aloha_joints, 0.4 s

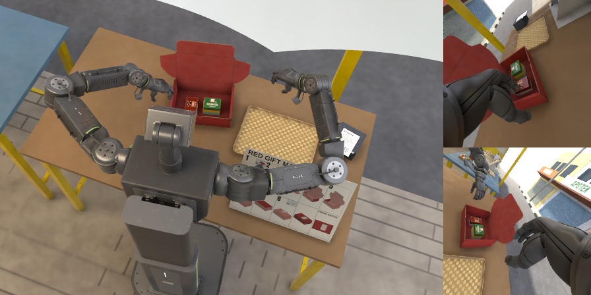R joints 66 70 -47 99 110 -66 -31, 522 -283 1152, 15 21 -97, 55 79 25, 37, tips 12 14 104, 18 64 106, 3 64 105, -11 63 102, -23 66 92. L joints 94 57 -114 105 107 -35 -31, 491 174 951, -1 -1 -100, -40 92 0, 48, tips 13 -8 105, 17 -68 105, 4 -68 106, -10 -69 102, -23 -69 91. Torso joints 770. Base. Camera -479 -213 2533, 45 6 -89, 20 -98 4
[1.637, 0.998, -1.986, 1.835, 1.860, -0.619, -0.540, 0.59, 0.013, -0.008, 0.105, 0.017, -0.068, 0.105, 0.004, -0.068, 0.106, -0.010, -0.069, 0.102, -0.023, -0.069, 0.091, 1.145, 1.228, -0.816, 1.736, 1.926, -1.146, -0.540, 0.46, 0.012, 0.014, 0.104, 0.018, 0.064, 0.106, 0.003, 0.064, 0.105, -0.011, 0.063, 0.102, -0.023, 0.066, 0.092, 0.770, 0.000, 0.000, 0.000]

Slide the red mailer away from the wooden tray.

[1.442, 0.737, -1.788, 1.359, 2.154, -0.890, -1.155, 0.42, 0.013, -0.015, 0.104, 0.017, -0.062, 0.105, 0.004, -0.062, 0.105, -0.010, -0.061, 0.102, -0.023, -0.062, 0.091, 1.144, 1.229, -0.816, 1.736, 1.928, -1.145, -0.541, 0.46, 0.013, 0.015, 0.104, 0.018, 0.064, 0.106, 0.003, 0.065, 0.105, -0.011, 0.063, 0.102, -0.023, 0.066, 0.092, 0.770, 0.000, 0.000, 0.000]
